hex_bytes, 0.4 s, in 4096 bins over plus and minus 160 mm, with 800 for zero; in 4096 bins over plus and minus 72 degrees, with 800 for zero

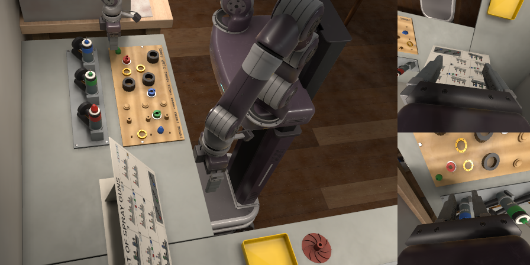R -155 1166 1166, 0 100 -1, 23 -1 -97, 38. L 165 957 527, 0 100 0, 23 0 -97, 94. Base. Camera 1315, 12 82 56, 99 -15 0

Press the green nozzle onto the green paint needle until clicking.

91849CAB780080080099A8017FB7FE800800800000800800800
